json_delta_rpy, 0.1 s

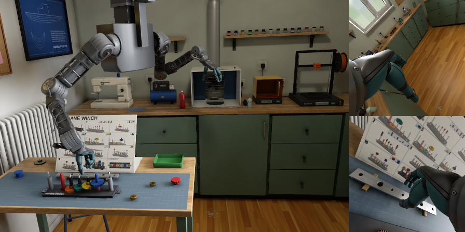R 129 -506 53, 0 -1 -100, -40 91 -1, 48, tips 15 15 124, 24 79 125, 7 78 125, -10 40 66. L 303 439 354, 0 0 -100, -100 0 0, 96, tips 15 12 123, 21 -106 124, 4 -106 125, -13 -107 122. Base. Camera 1228 -1243 660, -57 77 -28, 81 58 -5

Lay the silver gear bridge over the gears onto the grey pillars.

{"right": {"position": {"x": 0.6, "y": 0.5, "z": -1.7}, "rotation": {"roll": 0.2, "pitch": 0.0, "yaw": 1.6}}}
